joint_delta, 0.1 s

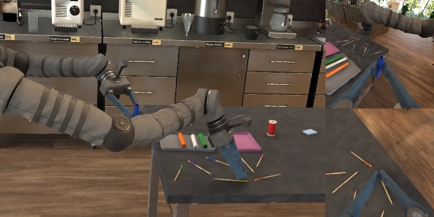R joints 59 33 -42 54 54 -99 -87, 732 -515 26, 30 -44 -85, -82 -57 0, 0. L joints 62 18 -67 84 117 -53 -31, 566 -162 132, 2 -90 -43, -100 -2 1, 14. Camera -271 -1370 699, 58 74 -35, 80 -60 7

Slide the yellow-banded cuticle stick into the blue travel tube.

R495498496492492517496500 L500500500500500500500487
